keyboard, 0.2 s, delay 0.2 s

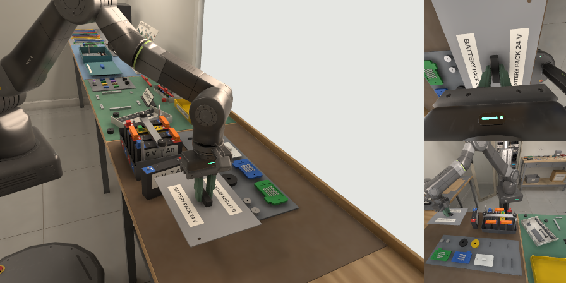R 15 465 581, 0 100 0, -90 0 -45, 17. Base. Camera 1433, 4 48 88, 100 -8 0

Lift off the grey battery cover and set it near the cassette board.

> d1 f30 s1 x17
